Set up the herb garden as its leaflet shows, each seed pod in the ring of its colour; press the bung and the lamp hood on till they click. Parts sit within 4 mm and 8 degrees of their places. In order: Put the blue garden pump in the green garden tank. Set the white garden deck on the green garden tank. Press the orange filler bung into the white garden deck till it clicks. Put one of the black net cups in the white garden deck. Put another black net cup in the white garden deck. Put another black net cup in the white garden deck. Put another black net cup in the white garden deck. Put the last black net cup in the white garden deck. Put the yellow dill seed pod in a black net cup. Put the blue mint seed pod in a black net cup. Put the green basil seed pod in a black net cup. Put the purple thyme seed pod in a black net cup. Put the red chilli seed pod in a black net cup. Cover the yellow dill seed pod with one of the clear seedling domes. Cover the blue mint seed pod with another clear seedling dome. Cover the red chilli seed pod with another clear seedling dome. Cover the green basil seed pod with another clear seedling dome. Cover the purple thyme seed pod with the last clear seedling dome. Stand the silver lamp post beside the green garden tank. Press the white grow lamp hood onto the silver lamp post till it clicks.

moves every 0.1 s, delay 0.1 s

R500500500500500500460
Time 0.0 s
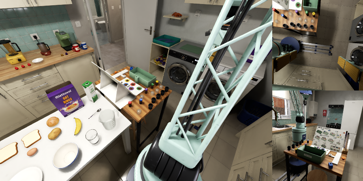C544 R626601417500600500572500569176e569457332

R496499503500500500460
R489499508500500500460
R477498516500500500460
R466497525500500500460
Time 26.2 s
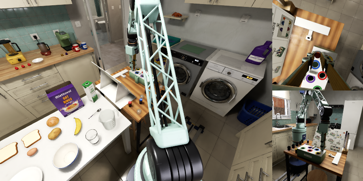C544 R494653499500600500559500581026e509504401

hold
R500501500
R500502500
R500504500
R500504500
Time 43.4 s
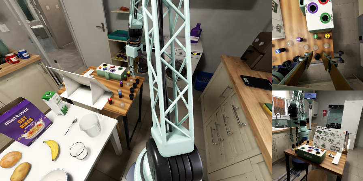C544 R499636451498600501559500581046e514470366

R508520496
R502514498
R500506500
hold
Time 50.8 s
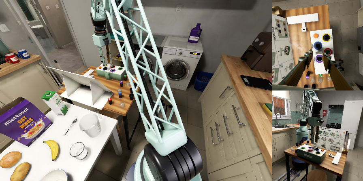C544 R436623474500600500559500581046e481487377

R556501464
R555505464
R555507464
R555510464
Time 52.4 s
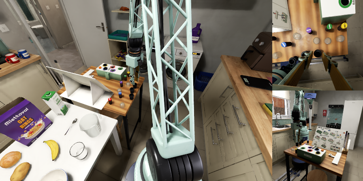C544 R498645432500600500559501581046e512467361

hold
R500507500
R500513500
R500514500
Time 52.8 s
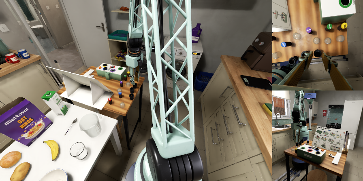C544 R498646432500600500559500581046e512468362

R500510500
hold
hold
R500500499
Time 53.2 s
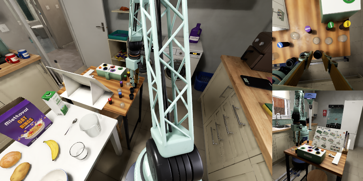C544 R498651432500600499559500581046e511470365

hold
hold
hold
R500500500500500500481
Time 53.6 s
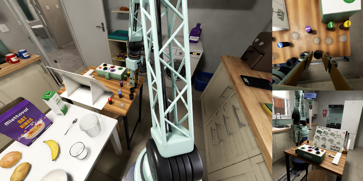C544 R498651432500600500559500581046e511470365

hold
hold
hold
hold
hold
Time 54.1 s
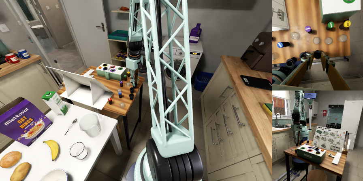C544 R498651432500600500559500581031e511470365

R500496500
R499489500
R496478504500501500500
R491468510500504500500
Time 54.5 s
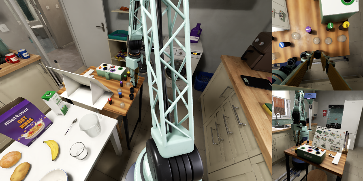C544 R498647432500600500559500581031e511469364

R481463519500508500500
R471463529499511500500
R463468537499514500500
R459474541500516500500
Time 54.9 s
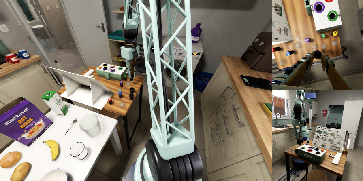C544 R489632441500600500569500573031e509466358

R456479543501516501500
R455483544501517501500
R455487546501517501500
R454491546502517501500
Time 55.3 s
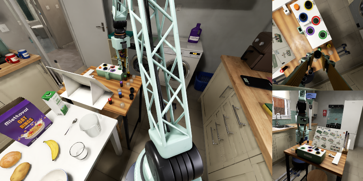C544 R471623460501600498585500553031e501472365

R454495545502518502500
R455498544502517502500
R459502542502516502500
R463506537502514501500
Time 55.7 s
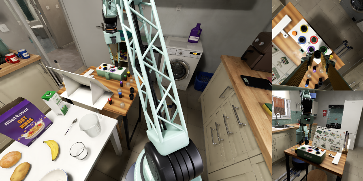C544 R452620478501600498595500530031e490485378

R471511528502511501500
R481516519503507501500
R490517510503504502500
R495514504
